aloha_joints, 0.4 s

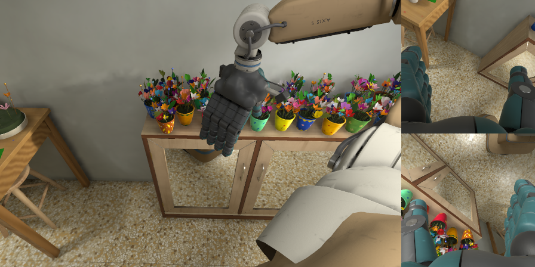R joints -10 107 121 -80 72 118, 343 -460 1133, 0 0 -100, 0 100 0, 156, tips 0 -96 181, 43 93 184, 14 93 184, -14 93 184, -43 93 184. L joints 13 30 94 61 -60 80, 628 262 1014, 63 -50 -59, -36 -86 35, 156, tips 0 97 180, 43 -93 183, 14 -93 183, -14 -93 183, -43 -93 183. Torso joints 651. Camera 77 -57 1553, 52 -50 -70, -69 -72 0
[0.234, 0.528, 1.649, 1.061, -1.055, 1.393, 1.00, 0.000, 0.097, 0.180, 0.043, -0.093, 0.183, 0.014, -0.093, 0.183, -0.014, -0.093, 0.183, -0.043, -0.093, 0.183, -0.183, 1.875, 2.120, -1.398, 1.257, 2.065, 1.00, 0.000, -0.096, 0.181, 0.043, 0.093, 0.184, 0.014, 0.093, 0.184, -0.014, 0.093, 0.184, -0.043, 0.093, 0.184, 0.651]

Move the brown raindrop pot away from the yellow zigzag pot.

[0.226, 0.519, 1.641, 1.085, -1.044, 1.357, 1.00, 0.000, 0.091, 0.180, 0.043, -0.087, 0.183, 0.014, -0.087, 0.183, -0.014, -0.087, 0.183, -0.043, -0.087, 0.183, -0.212, 1.899, 2.115, -1.369, 1.202, 2.047, 1.00, 0.000, -0.090, 0.181, 0.043, 0.087, 0.184, 0.014, 0.087, 0.184, -0.014, 0.087, 0.184, -0.043, 0.087, 0.184, 0.651]
